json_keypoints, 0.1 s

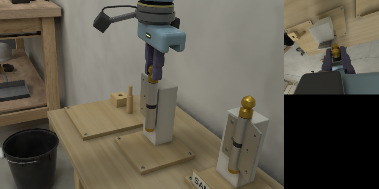R 610 -55 171, -1 0 -100, -8 -100 0, 20. Camera 332 -520 371, 44 79 -43, 88 -47 5
{"arm": {"points": [611.1, -55.1, 290.9, 611.7, -35.3, 170.9, 608.5, -75.1, 170.9]}}

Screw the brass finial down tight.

{"arm": {"points": [616.4, -57.1, 290.9, 623.9, -45.3, 170.8, 607.3, -70.7, 171.1]}}
